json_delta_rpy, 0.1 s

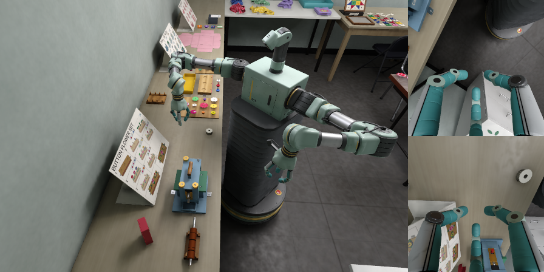R 426 -291 153, 1 6 -100, -31 95 6, 36, tips 0 -26 147, 22 13 147, -22 13 147. L 391 329 235, 4 -9 -100, -93 -37 -1, 36, tips 0 26 147, 22 -13 146, -23 -13 147. Base. Camera 1017 582 1056, -47 -54 -70, -75 66 0

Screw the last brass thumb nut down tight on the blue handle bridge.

{"right": {"position": {"x": -12.7, "y": -19.7, "z": -2.4}, "rotation": {"roll": -0.1, "pitch": 0.2, "yaw": 1.1}}, "left": {"position": {"x": -0.1, "y": -0.4, "z": 0.1}}}
